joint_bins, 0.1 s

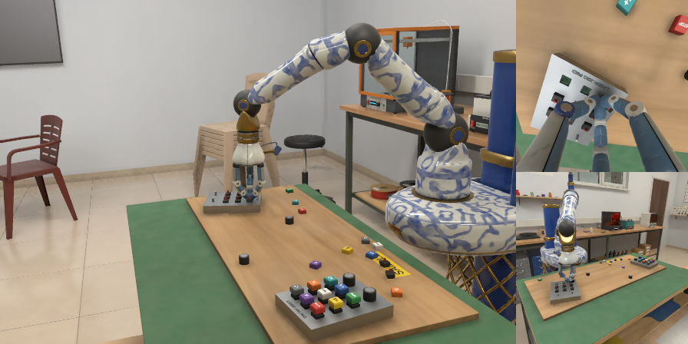R joints 2 40 -25 87 19 57 -103, 558 -170 56, 1 -1 -100, 33 94 0, 0, tips 0 -10 147, 6 1 146, -5 0 146. Torso joints 494. Base. Camera 892 1092 462, -27 -93 -25, -96 28 -4

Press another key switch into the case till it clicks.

128 128 128 128 128 128 128 19 128 123 129 132 131 129 123 132 129 128 128 128 128
